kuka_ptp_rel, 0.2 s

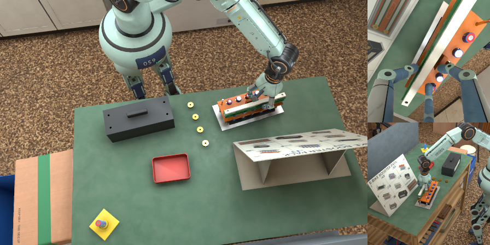R joints -26 47 76 -5 56 -137, 543 255 111, -2 -6 -100, -97 23 0, 47, tips 0 -33 147, 26 15 146, -28 16 146. Torso joints 320. Base. Camera 850 -241 1097, -35 18 -92, 51 86 -3

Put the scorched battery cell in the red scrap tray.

PTP_REL {A1 0.27, A2 -1.64, A3 -0.20, A4 0.70, A5 1.61, A6 5.71}
GRIP(48.1)
SET_index({index_x 2.3, index_y 1.5, index_z 0.0})
